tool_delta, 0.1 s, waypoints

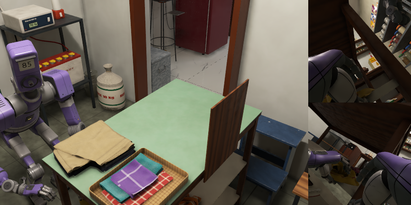R -585 1295 1076, 68 72 -12, 71 -69 -12, 40, tips 15 20 124, 21 74 125, 4 74 125, -12 75 122. L -423 1328 1084, 42 41 -81, -18 91 37, 45, tips 15 -17 124, 21 -77 125, 4 -77 126, -13 -78 122. Base. Camera 1766, -1 54 84, 100 2 0

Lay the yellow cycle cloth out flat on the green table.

R500500500500499501501t500500500i500499500m500500500r500500500 L500499499499501500499t500500500m500500500r500501500 B500500500
